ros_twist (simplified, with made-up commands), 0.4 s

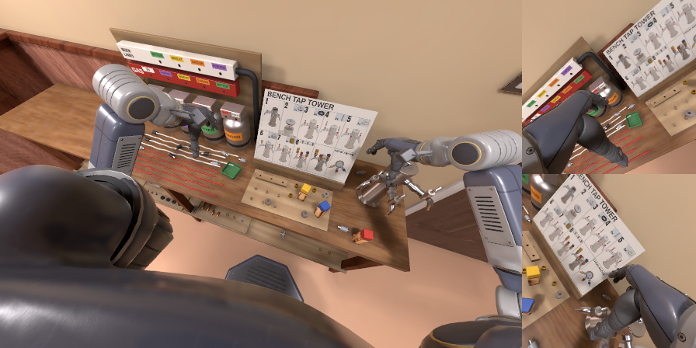R 520 -223 1058, 0 0 -100, 91 42 0, 96, tips 16 -12 123, 23 106 124, 6 102 125, -10 40 66, -22 39 60. L 382 295 1131, 0 0 -100, -100 0 0, 96, tips 15 12 123, 21 -106 124, 4 -106 125, -13 -107 122, -28 -104 102. Base. Camera 98 23 1507, 50 18 -85, 33 -94 0

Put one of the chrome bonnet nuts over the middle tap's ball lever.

right_twist: {linear: {x: 0.000, y: 0.010, z: 0.001}, angular: {x: 0.00, y: 0.00, z: -0.01}}
right_gripper: {position: 0.075}
right_thumb: {thumb_x: -0.001, thumb_y: 0.042, thumb_z: 0.003}
right_index: {index_x: 0.001, index_y: -0.029, index_z: 0.003}
right_middle: {middle_x: 0.000, middle_y: -0.033, middle_z: 0.000}
right_ring: {ring_x: 0.000, ring_y: 0.000, ring_z: 0.000}
right_little: {little_x: 0.000, little_y: 0.000, little_z: 0.000}
left_twist: {linear: {x: 0.000, y: 0.000, z: 0.000}, angular: {x: 0.00, y: 0.00, z: 0.00}}
left_gripper: {position: 0.096}
left_thumb: {thumb_x: 0.000, thumb_y: 0.000, thumb_z: 0.000}
left_index: {index_x: 0.000, index_y: 0.000, index_z: 0.000}
left_middle: {middle_x: 0.000, middle_y: 0.000, middle_z: 0.000}
left_ring: {ring_x: 0.000, ring_y: 0.000, ring_z: 0.000}
left_little: {little_x: 0.000, little_y: 0.000, little_z: 0.000}
cmd_vel: {linear: {x: 0.000, y: 0.000}, angular: {z: 0.000}}
